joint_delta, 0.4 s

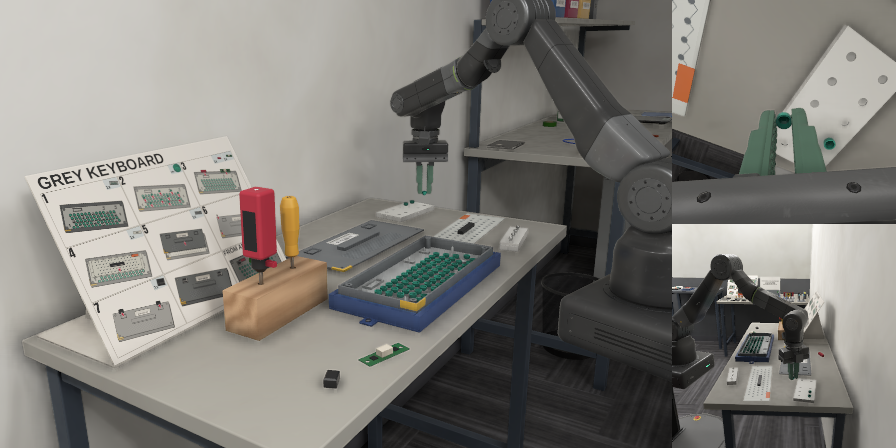R joints 3 54 58 0 68 42, 692 -95 73, 0 0 -100, 70 72 0, 12. Torso joints 424. Base. Camera -374 1085 448, 74 -61 -28, -64 -77 -2

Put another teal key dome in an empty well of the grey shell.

R425409667501425575498 B500500500
